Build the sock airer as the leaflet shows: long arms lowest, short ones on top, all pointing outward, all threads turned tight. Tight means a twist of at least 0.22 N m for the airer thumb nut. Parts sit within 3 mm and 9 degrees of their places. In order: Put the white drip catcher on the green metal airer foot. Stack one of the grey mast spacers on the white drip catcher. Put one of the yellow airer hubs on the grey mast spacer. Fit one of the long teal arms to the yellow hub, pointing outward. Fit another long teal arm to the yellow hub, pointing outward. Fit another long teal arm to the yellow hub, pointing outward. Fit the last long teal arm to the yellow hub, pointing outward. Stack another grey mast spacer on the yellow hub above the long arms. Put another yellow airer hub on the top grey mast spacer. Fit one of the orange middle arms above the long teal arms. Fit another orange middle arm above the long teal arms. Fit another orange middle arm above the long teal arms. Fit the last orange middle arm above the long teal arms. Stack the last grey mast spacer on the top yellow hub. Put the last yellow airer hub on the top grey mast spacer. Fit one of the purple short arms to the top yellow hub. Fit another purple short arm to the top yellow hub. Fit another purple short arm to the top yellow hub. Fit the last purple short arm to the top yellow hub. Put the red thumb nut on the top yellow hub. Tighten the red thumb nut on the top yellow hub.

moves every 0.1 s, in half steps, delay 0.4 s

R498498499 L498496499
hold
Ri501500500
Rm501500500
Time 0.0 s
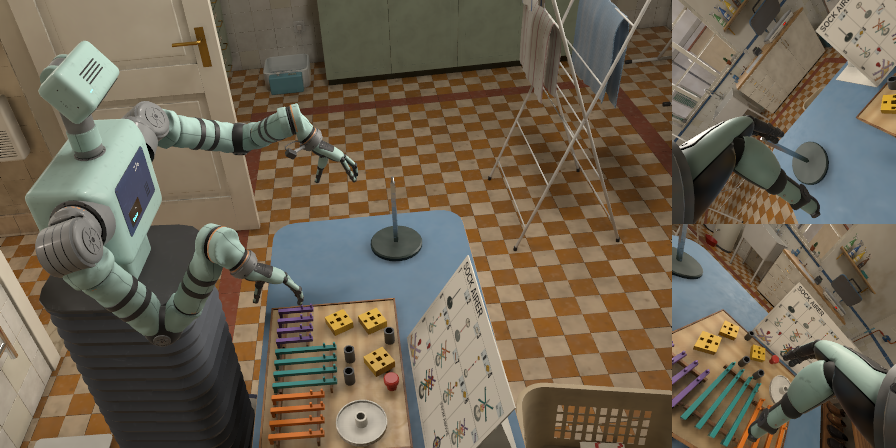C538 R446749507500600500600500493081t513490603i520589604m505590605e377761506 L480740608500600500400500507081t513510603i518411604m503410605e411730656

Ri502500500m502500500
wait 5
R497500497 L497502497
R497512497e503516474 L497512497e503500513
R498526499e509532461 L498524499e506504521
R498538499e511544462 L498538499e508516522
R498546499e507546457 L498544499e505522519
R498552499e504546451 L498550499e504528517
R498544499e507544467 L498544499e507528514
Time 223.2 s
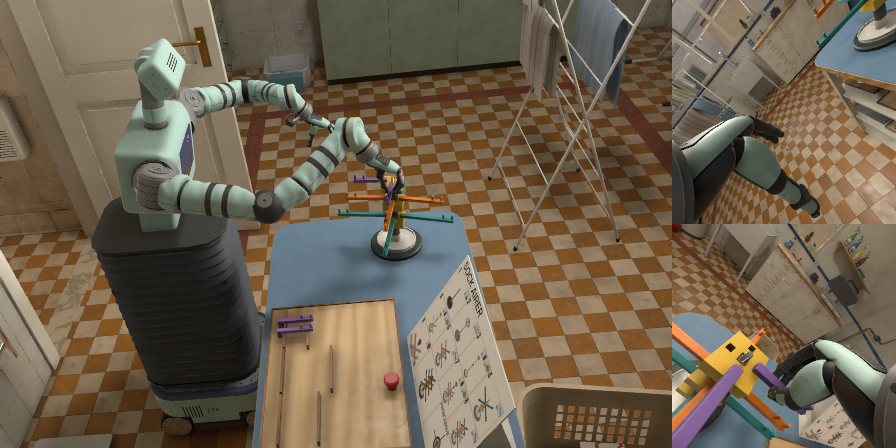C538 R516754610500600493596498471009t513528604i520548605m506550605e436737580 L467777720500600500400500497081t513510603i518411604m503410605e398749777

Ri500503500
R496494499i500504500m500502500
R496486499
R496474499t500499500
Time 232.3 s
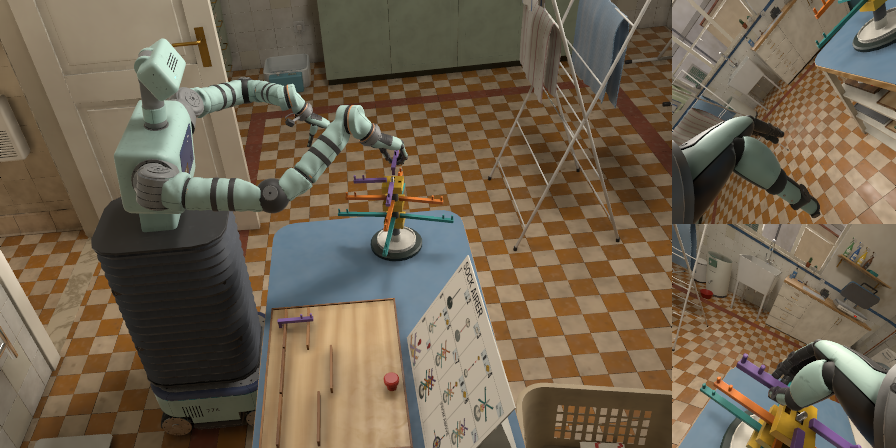C538 R521747636508596528597498478008t512529604i520549605m505549605e438737592 L467777720500600500400500497081t513510603i518411604m503410605e398749777

R497504500
R497506500
R497508497
R495508496
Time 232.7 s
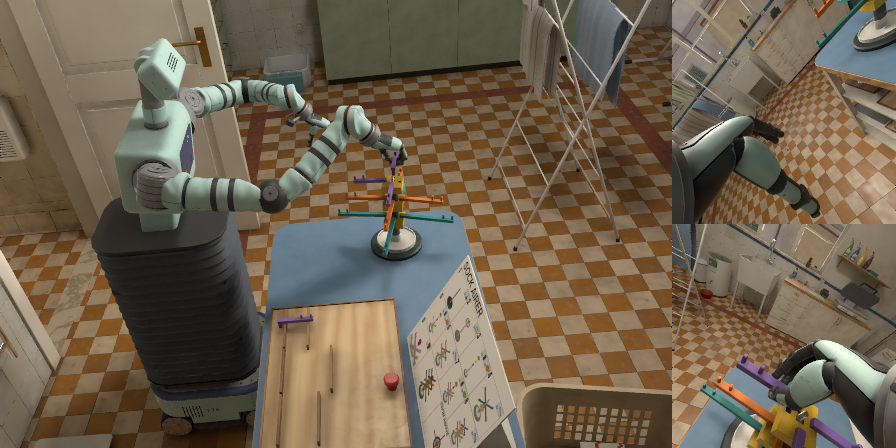C538 R521748636508596528597498477008t512529604i520549605m505549605e438738592 L467777720500600500400500497081t513510603i518411604m503410605e398749777

hold
R497500497
hold
hold
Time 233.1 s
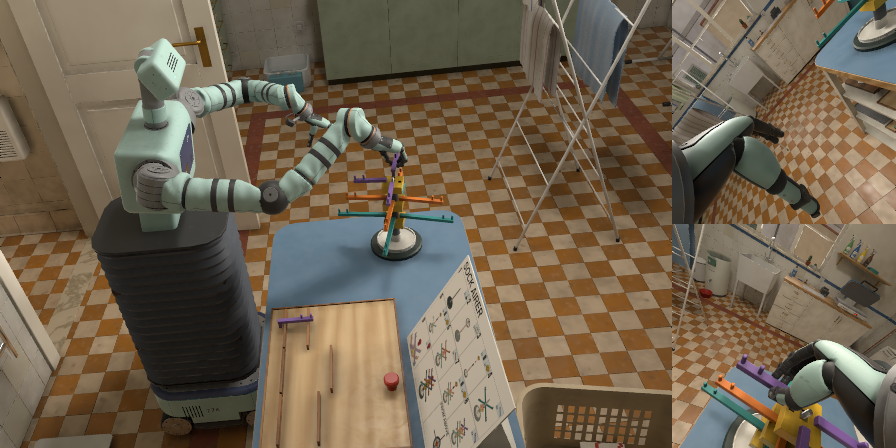C538 R521750637508596528597498477008t512529604i520549605m505549605e437739592 L467777720500600500400500497081t513510603i518411604m503410605e398749777

hold
hold
hold
R495496496
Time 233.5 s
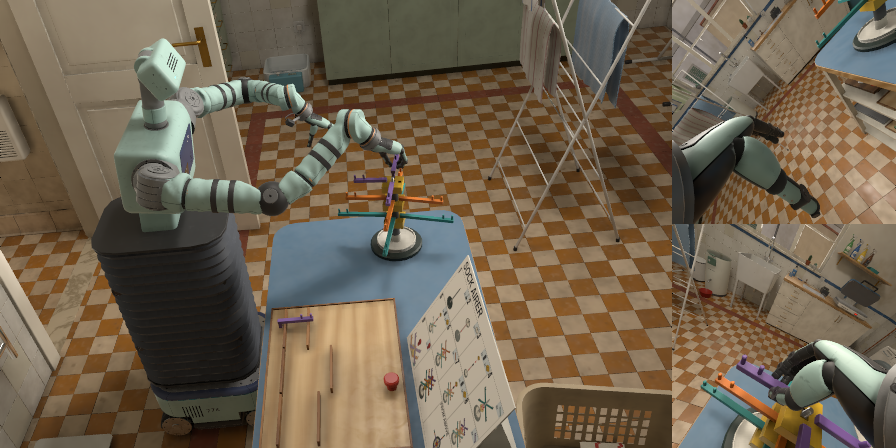C538 R521751636508596528597498477008t512529604i520549605m505549605e437739591 L467777720500600500400500497081t513510603i518411604m503410605e398749777

hold
hold
hold
R497498497502500501500
R497504497
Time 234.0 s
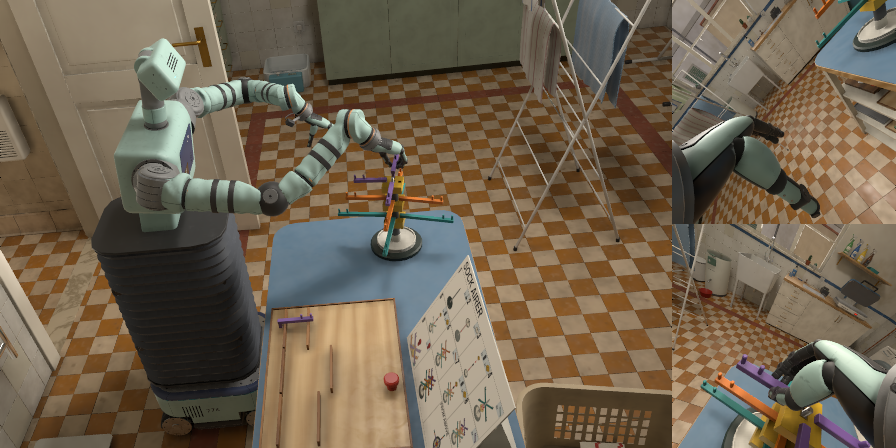C538 R521751636508596528597498477008t512529604i520549605m505549605e437739591 L467777720500600500400500497081t513510603i518411604m503410605e398749777

R497508497502500501500
R497508497
R497508497503500500500
R497508497
R497504497502500501500
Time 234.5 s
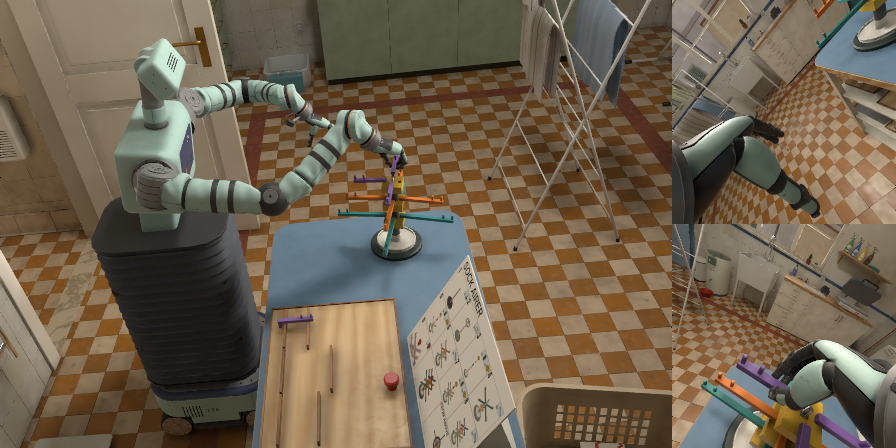C538 R521752636507596529597499477008t512529604i520549605m505549605e437740591 L467777720500600500400500497081t513510603i518411604m503410605e398749777

Rt501512496m500495498
hold
hold
Rt501506498i499497499m500497499
